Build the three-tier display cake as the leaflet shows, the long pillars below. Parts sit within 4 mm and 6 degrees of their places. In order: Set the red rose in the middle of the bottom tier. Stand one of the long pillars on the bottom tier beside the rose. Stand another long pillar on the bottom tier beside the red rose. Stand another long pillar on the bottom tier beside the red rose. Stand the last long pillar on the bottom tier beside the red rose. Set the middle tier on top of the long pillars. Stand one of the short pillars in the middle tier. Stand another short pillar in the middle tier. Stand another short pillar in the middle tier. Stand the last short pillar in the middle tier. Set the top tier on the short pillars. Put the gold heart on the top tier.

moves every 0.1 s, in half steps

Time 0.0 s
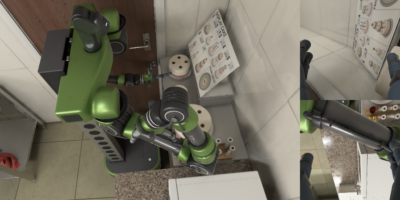C559 R489678320500600500600500506126t500425646i512574647m488574647e534702307 L501759462578437505562578504126t500575646i512426647m488426647e368746454

R498498502 L498500502
R498496502 L498496502
R498488502e500490500 L498490502e500490500
R498478502e500480500 L498478500e500478500
R498466502e500466500 L498466500e500464502
R498454502e500454500 L498454502e500454500
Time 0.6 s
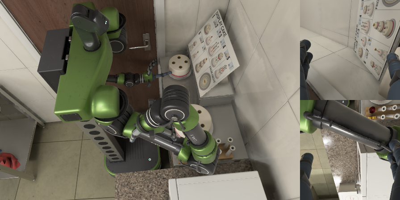C559 R489675320500600500600500506126t500425646i512574647m488574647e534699307 L501756462578437505562578504126t500575646i512426647m488426647e367743454

R496442502e500442500 L498442502e498446500
R496432502e502434498 L498434502e498442500
R498436502e500436500 L498436502e498442500
R498440502e500440500 L498440502e500444500
R498444502e500444500 L498444502e500444500
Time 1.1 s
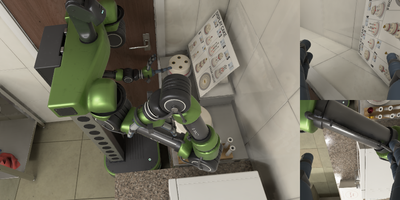C559 R489663320500600500600500506126t500425646i512574647m488574647e534687307 L501744462578437505562578504126t500575646i512426647m488426647e367732454

R498442502e500442500 L498442502e500444500
R498444502e500444500 L498444502e500446500
R498446502e500446500 L498446500e500448500
R498448502e500448500 L498448500e502450500
R498448502e500448500 L498450502e502450500
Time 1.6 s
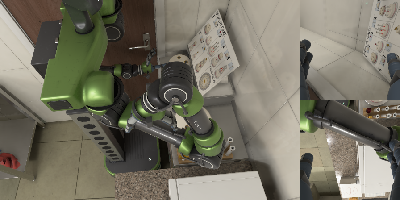C559 R489652320500600500600500506126t500425646i512574647m488574647e534676307 L501734462578437505562578504126t500575646i512426647m488426647e367722454

R498448502e500450500 L498450502e502448500
R498446502e500446500 L498446502e502446500
R496442502e500444500 L498442502e500444500
R496444502e500444500 L498444502e500446500
R496446502e500448500 L498448502e502448500
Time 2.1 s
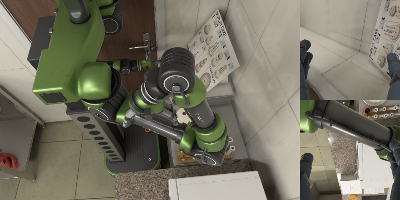C559 R489641320500600500600500506126t500425646i512574647m488574647e534666307 L501723462578437505562578504126t500575646i512426647m488426647e367711454

R498448502e500448500 L498448502e502448500
R498448502e500448500 L498448502e502448500
R498444502e500446500 L498446502e500446500
R498444502e500446500 L498446502e500446500
R498446502e500446500 L498446502e502446500
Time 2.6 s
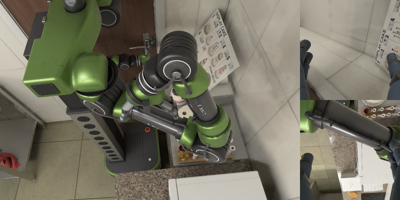C559 R489631320500600500600500506126t500425646i512574647m488574647e534655307 L501712462578437505562578504126t500575646i512426647m488426647e367700454

R498444502e500446500 L498444502e500446500
R496446502e500448500 L498446500e500448500
R496452502e500452500 L498452500e502450500
R496462502e498464500 L498464502e504454500
R498476502 L498476502
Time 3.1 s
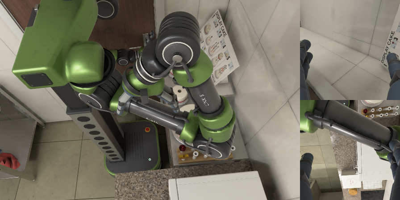C559 R489621320500600500600500506126t500425646i512574647m488574647e534645307 L501702462578437505562578504126t500575646i512426647m488426647e367690454

hold
hold
hold
hold
hold
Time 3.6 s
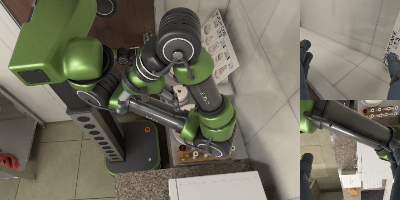C559 R489619320500600500600500506126t500425646i512574647m488574647e534644308 L501701462578437505562578504126t500575646i512426647m488426647e368688454

B497499500
B488496500
B475492500
B461488500
B451485500
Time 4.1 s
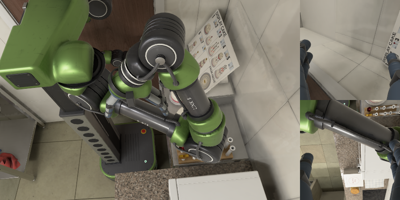C559 R479619316499600500600501506126t500425646i512574647m488574647e524643303 L490701458578438505562578504126t500575646i512426647m488426647e358687451

B444482499
B441481499
B441481500
B445483500
B452485500
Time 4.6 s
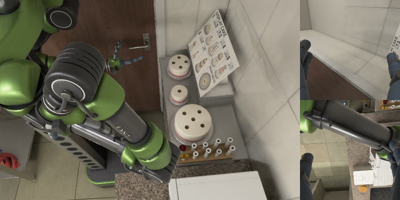C559 R446619303500600500600500506126t500425646i512574647m488574647e494644292 L458701446578437504563578504126t500575646i512426647m488426647e328688439

B461488500
B472491500
B486495499
hold
hold
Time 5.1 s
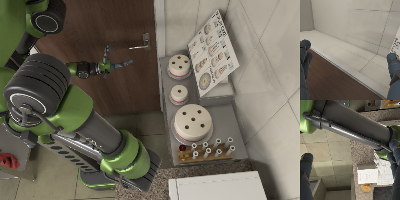C559 R436619299500600500600500506126t500425646i512574647m488574647e482644288 L449701442578437504563578504126t500575646i512426647m488426647e316688434

hold
hold
hold
hold
hold
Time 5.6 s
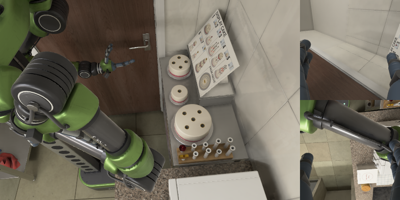C559 R437619300500600500600500506126t500425646i512574647m488574647e482644287 L449701442578437504563578504126t500575646i512426647m488426647e316688434

hold
hold
hold
hold
hold
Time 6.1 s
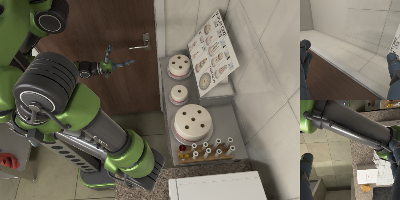C559 R438619300500600500600500506126t500425646i512574647m488574647e482644287 L450701442578437505562578504126t500575646i512426647m488426647e316688434

hold
L512512495496504506500t500495500i500505500m500505500
L531528488489510513500t500488500i500512500m500512500
L553546479481516523500t500489500i500511500m500511500e529536560
L568554469477520529500t500489499i500510499m500510499
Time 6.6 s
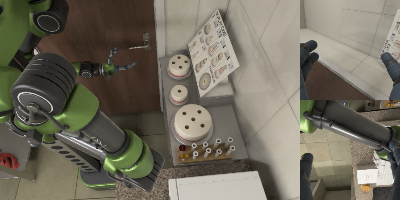C559 R437619299500600500600500506126t500425646i512574647m488574647e482644287 L455706440583444504556582495108t500563646i512438647m488438647e318691438

L570554463477520529500t500489499i500511499m500511499
L566546461479518527500t500489500i500511500m500511500
L560540461481516525500t500488500i500512500m500512500
L566536453479516527500t500487500i500513500m500513500
L579538444474518531500t500488500i500512500m500512500
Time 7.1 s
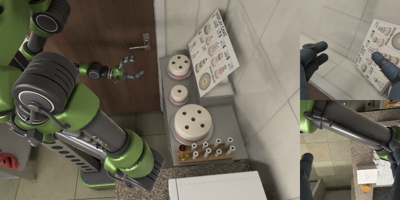C559 R437619300500600500600500506126t500425646i512574647m488574647e482644287 L470715432592460500539589476072t500545645i512456646m488456646e327700447

L593534435470518535500t500488500i500512500m500512500
L602530429468516536500t500488500i500512500m500512500
L608520425468516536500t500494499i500505499m500505499
L612514424468514538500t500499500i500501500m500501500
L612506422466512538500t500496500i500503500m500503500
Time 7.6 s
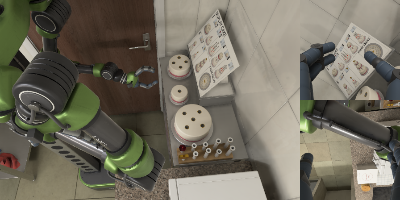C559 R437619300500600500600500506126t500425646i512574647m488574647e482644287 L491721418598483497514587453050t500534645i512467646m488467646e347714450

L612502422468508538500t500485496i500511498m500511498
L612500422468506540500t500499500i500501500m500501500
L610500423470506543500t500503501i500500501m500500501
L604500421472506545500i500497501m500497501
L596502417474506545500
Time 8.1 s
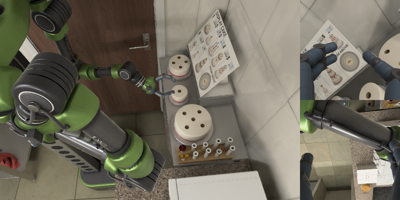C559 R437619300500600500600500506126t500425646i512574647m488574647e482644287 L514723402599510494488575435044t500531645i512470646m488470646e377725443

L585506412476506545500
L575510406478508547500
L563512399482510547500
L551512394486510547500
L536514390487512549500
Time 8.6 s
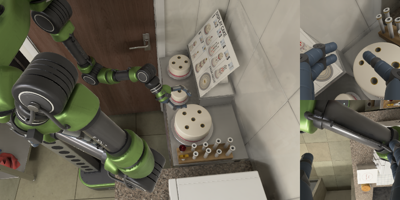C559 R437619300500600500600500506126t500425646i512574647m488574647e482644287 L528726382591539485464558427044t500531645i512470646m488470646e406725434

L524516387489514550500
L508516382491516550500
L496516382494518548500
L482516381496520548500
L472516382498522548500
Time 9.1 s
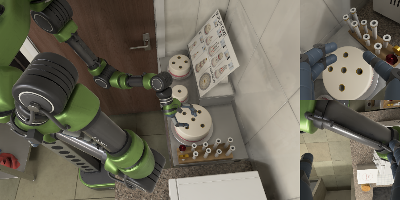C559 R437619299500600500600500506126t500425646i512574647m488574647e482643287 L529730358571565474439538430044t500531645i512470646m488470646e426718423

L460514384500522546500
L452514387502522544500
L456524410502518536500
L467538438503514524500
L480536469501508514500
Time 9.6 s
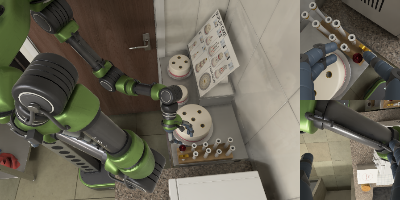C559 R437619299500600500600500506126t500425646i512574647m488574647e482643287 L521736339548581467424521439044t500531645i512470646m488470646e436711412

hold
hold
hold
hold
hold
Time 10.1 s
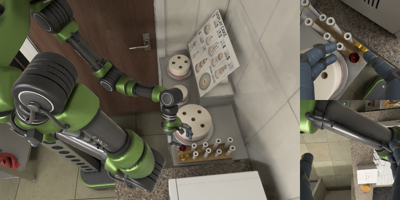C559 R437619300500600500600500506126t500425646i512574647m488574647e482643287 L521738338547582466423519440044t500531645i512470646m488470646e437710411

hold
hold
L496498504
L496496504
hold
hold
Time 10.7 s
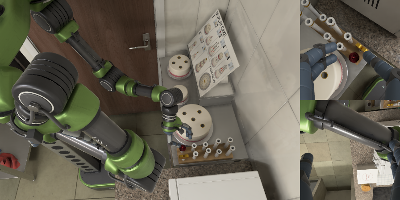C559 R437619300500600500600500506126t500425646i512574647m488574647e482643287 L521738338547582466423519440044t500531645i512470646m488470646e436710412

hold
L498502502
L498510502
L498540502
L496570502
L496590502
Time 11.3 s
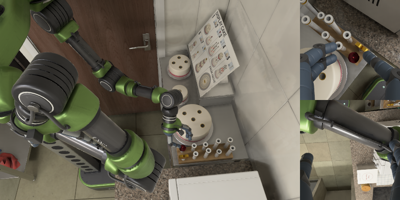C559 R437619299500600500600500506126t500425646i512574647m488574647e482643287 L521743338547582467423519440044t500531645i512470646m488470646e436711412

L496594502
L496582502
L496564502
L498540502
hold
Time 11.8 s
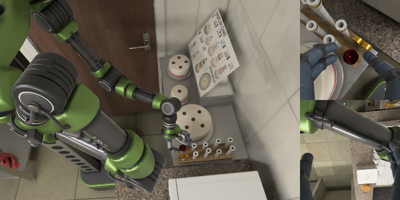C559 R437619299500600500600500506126t500425646i512574647m488574647e482643287 L520759338547582466423519440044t500531645i512470646m488470646e434712413

hold
hold
hold
L498516502
L500534502
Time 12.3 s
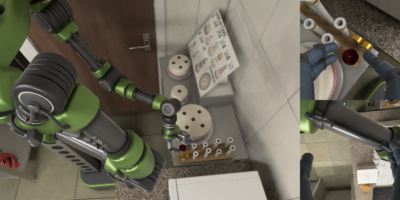C559 R437619299500600500600500506126t500425646i512574647m488574647e482643287 L520761338547582466423519440044t500531645i512470646m488470646e434712413

L500550502
L500552502
L498538502
hold
hold
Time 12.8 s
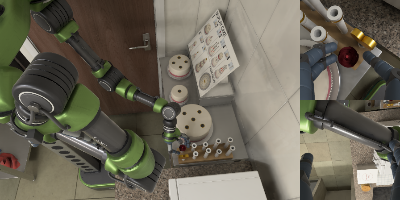C559 R437619299500600500600500506126t500425646i512574647m488574647e482643287 L521769338547582466423519440044t500531645i512470646m488470646e435712413

Lt500496500i500504500m500504500
Lt500492500i500507500m500507500
L498498502t500496499i500503500m500503500
Lt500498500i500502500m500502500
Lt500495500i500505500m500505500
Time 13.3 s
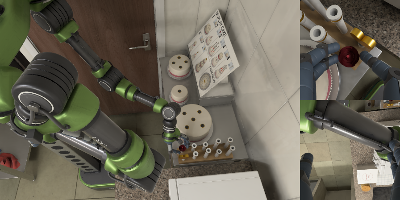C559 R437619299500600500600500506126t500425646i512574647m488574647e482643287 L521769338547582466423519440034t500526645i512475646m488475646e435712413

Lt500496500
Lt500496500i500505500m500505500
Lt500497499i500501499m500503499
Lt500492498i500504499m500506498
Lt500488496i500507498m500510497
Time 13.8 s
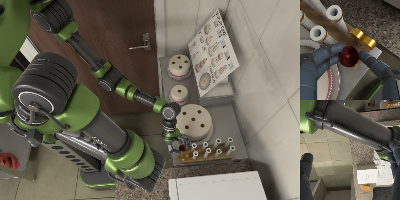C559 R437619299500600500600500506126t500425646i512574647m488574647e482643287 L521769338547582467423519440026t500521645i512481646m488476647e435712413

L498494502t500489496m500511497
L498474502t500488496i500507498m500514496
L498448502t500493498i500503499m500511497
L498418504
L502396508
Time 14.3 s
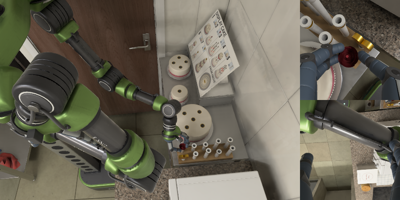C559 R437619299500600500600500506126t500425646i512574647m488574647e482643287 L521761338547582466423519440025t500521645i512482646m488476647e434712413

L512390531500496500500
L525394555500492500500
L536410584500488500500t500492498
L545424600500486500500
L550446615500486500500t500491497i500504499m500512497
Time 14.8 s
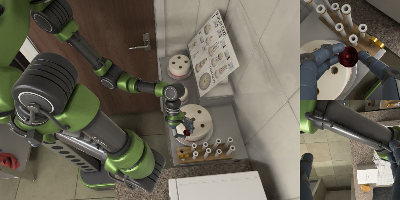C559 R437619299500600500600500506126t500425646i512574647m488574647e482643287 L527742351549582469427519435025t500521645i512482646m488476647e436712416

L554464621500486500500t500492498i500503499m500511497
L556486621500484500500
L552502615500484500500
L541516592500488500500
L529524568500490500500
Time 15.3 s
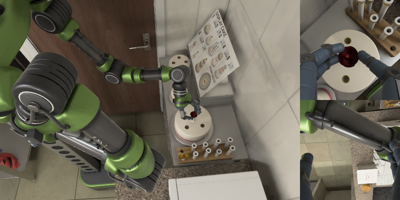C559 R437619300500600500600500506126t500425646i512574647m488574647e482643287 L537741373551582474433519428025t500521645i512482646m488476647e440712424

L514522541
Li500502499m500510497
hold
Lt500493497
L498500502500500498500
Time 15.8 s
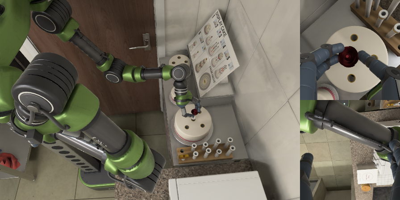C559 R437619299500600500600500506126t500425646i512574647m488574647e482643287 L539743376551582475434519427025t500521645i512482645m488476647e440712426

hold
L498498502
L498498502
L500502502
L500510502
L500520504
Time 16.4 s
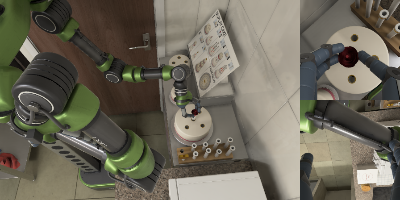C559 R437619299500600500600500506126t500425646i512574647m488574647e482643287 L539744376552582475435519427025t500521645i512482645m488477647e439712426

L500532504
L498552504
L498570502
L496578502
L496572502
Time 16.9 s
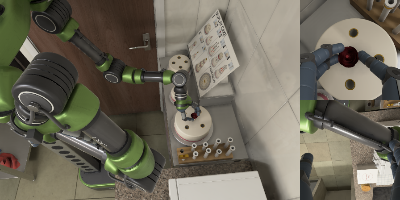C559 R437619300500600500600500506126t500425646i512574647m488574647e482643287 L539756377552582475434519427025t500521645i512482645m488477647e438713426

L496550502
hold
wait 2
Lm500511497
hold
Lt500494499i500502500m500509498
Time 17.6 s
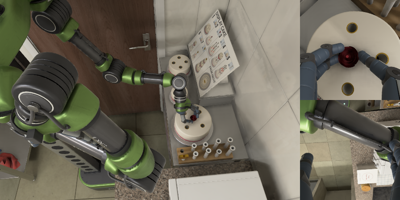C559 R437619300500600500600500506126t500425646i512574647m488574647e482643287 L539761377552582475434519427025t500521645i512482645m488477647e438713426

Lt500498500i500501500m500503499
Lt500501500i500499500m500499500
Lt500502500i500498500m500498500
Lt500503500i500496500m500497500
Lt500504500i500495500m500496500
Lt500506500i500492501m500495500
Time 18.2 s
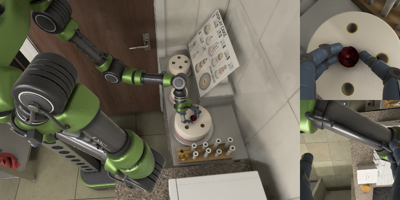C559 R437619299500600500600500506126t500425646i512574647m488574647e482643287 L539761377552582475434519427032t500525645i512478646m488473647e438713426

Lt500505500i500493501m500497500
Li500494501
Lt500502500
R498498502500500502500t500504500i500496500m500496500 L498494502
R500496496501502510500t500512500i500488500m500488500 L498472502
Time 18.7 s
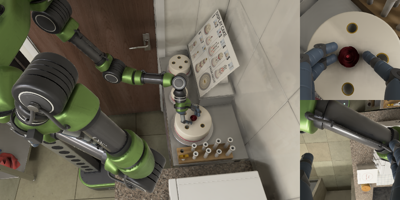C559 R437619299500600500600500506126t500426646i512573647m488573647e482643287 L539761377552582475434519427043t500530645i512471647m488470647e438713426

R505494488503502520500 L498446508500498500500
R509492480504504532500t500511499i500490499m500490499 L496436536496490502500
R513492473506506542500t500511499i500489499m500489499 L494442572492478502500
R516492469506506548500t500511500i500489500m500489500 L492462610486466501500
R516492467503506550500t500512500i500488500m500488500 L491478632484460501500
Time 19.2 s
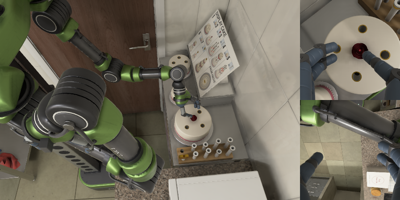C559 R439618295478597503597522503091t500445645i512554646m488554646e481652288 L539751385554581477442516421043t500531645i512471647m488470647e435715430

R518494467503504550500t500513500i500487500m500487500 L489488644482456501500
R518496467501502552500t500512500i500488500m500488500 L489492648480454501500
R520498467501500552500t500512500i500488500m500488500 L489494648480454501500
R520498467499500552500t500512500i500488500m500488500 L489494642482456501500
R522498467499498552500t500512500i500488500m500488500 L492494622486464499500
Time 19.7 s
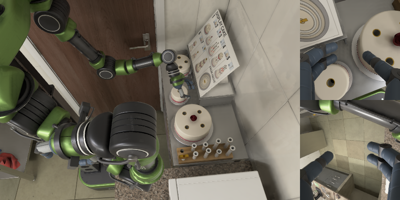C559 R443617288445583505583555502055t500464646i512535647m488535647e477665290 L537750414559579484468504405043t500531645i512471647m488470647e424720439

R524500467497496552500t500503500i500498500m500498500 L493492596490474499500
R526500467497494552500t500513497i500490498m500490498 L495494562
R526500467495492552500t500502500i500498500m500498500
R528500467495490550500t500511497i500491498m500491498
R530502467493490550500t500499501i500499501m500499501
